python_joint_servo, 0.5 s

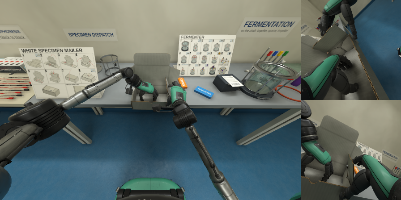R joints 4 11 -24 125 -30 -51 51, 528 -100 917, 64 14 -76, 77 -22 60, 96, tips 16 -13 123, 21 96 126, 5 107 125, -12 107 122, -28 104 102. L joints 70 23 -68 69 90 -62 -54, 568 13 837, 7 -1 -100, -7 100 -1, 58, tips 14 -11 124, 21 -84 125, 4 -84 126, -12 -85 122, -27 -84 111. Torso joints 245. Base. Head 0 40. Camera 135 -1 1297, 68 0 -73, 0 -100 0
right.servo_j([0.074, 0.198, -0.425, 2.178, -0.519, -0.893, 0.884])
right.gripper.move(0.096)
right.move_thumb(0.016, -0.013, 0.123)
right.move_index(0.021, 0.096, 0.126)
right.move_middle(0.005, 0.107, 0.125)
right.move_ring(-0.012, 0.107, 0.122)
right.move_little(-0.028, 0.104, 0.102)
left.servo_j([1.216, 0.409, -1.189, 1.198, 1.573, -1.086, -0.940])
left.gripper.move(0.058)
left.move_thumb(0.014, -0.011, 0.124)
left.move_index(0.021, -0.084, 0.125)
left.move_middle(0.004, -0.084, 0.126)
left.move_ring(-0.012, -0.085, 0.122)
left.move_little(-0.027, -0.084, 0.111)
torso.move(0.245)
base.move(0.000, 0.000, 0.000)
head.move(0.000, 0.698)

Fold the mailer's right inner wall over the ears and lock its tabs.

right.servo_j([0.278, 0.252, -0.501, 2.115, -0.283, -1.129, 0.595])
right.move_index(0.022, 0.094, 0.127)
right.move_little(-0.028, 0.105, 0.102)
left.servo_j([1.197, 0.405, -1.185, 1.173, 1.586, -1.075, -0.975])
left.move_thumb(0.015, -0.011, 0.124)
left.move_index(0.021, -0.083, 0.126)
left.move_middle(0.004, -0.085, 0.126)
left.move_little(-0.027, -0.088, 0.109)
